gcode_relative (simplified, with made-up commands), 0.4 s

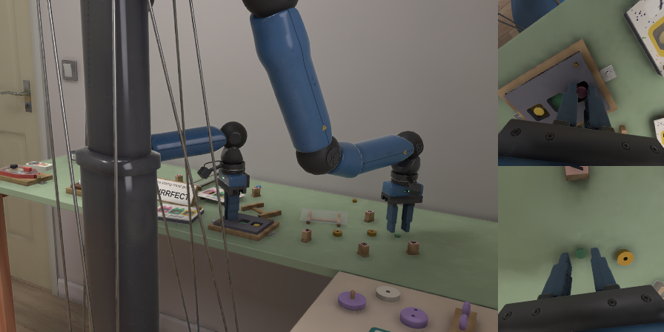R 538 -315 29, -1 0 -100, -80 59 1, 32. L 281 59 31, 0 0 -100, 45 89 0, 16. Base. Camera -683 -836 516, 73 63 -25, 66 -75 3

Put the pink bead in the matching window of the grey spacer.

T1 G91 G1 X1.0 Y0.6 Z-10.9
T2 G91 G1 X0.0 Y0.0 Z0.0 A0.0 B0.0 C0.0 S12.1
